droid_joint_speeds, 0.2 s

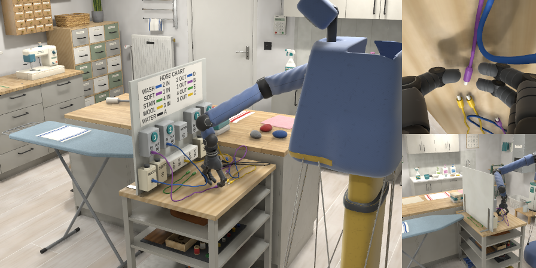R joints 68 30 -96 94 -82 -22 173, 679 -148 22, -4 -13 -99, 95 -30 0, 26, tips 0 -25 159, 15 24 160, -15 24 160. Torso joints 894. Base. Camera -515 1993 1134, 49 -81 -32, -86 -51 -2

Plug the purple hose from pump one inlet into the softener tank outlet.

[0.05, -0.03, -0.20, -0.05, 0.19, 0.04, -0.02, 0.83, 0.000, 0.000, 0.000, 0.000, 0.000, 0.000, 0.000, 0.000, 0.000, -0.009, 0.000, 0.000, 0.00]
